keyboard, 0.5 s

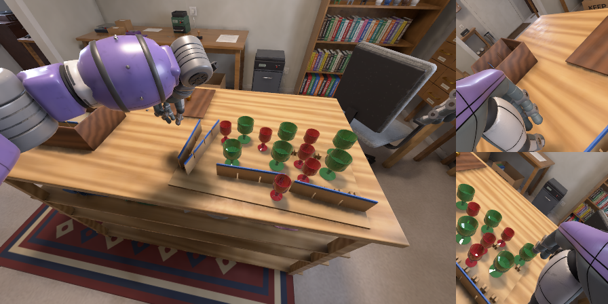R 340 166 169, 0 100 0, 0 0 100, 96, tips 15 -12 123, 21 106 124, 4 106 125, -13 107 122. L -167 314 418, -6 100 3, 88 6 -48, 12, tips 15 -33 124, 24 -60 126, 6 -60 125, -10 -40 66. Base. Head 0 48. Camera 456, 0 74 67, 100 0 0

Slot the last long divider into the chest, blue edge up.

B 10 -67 2.2
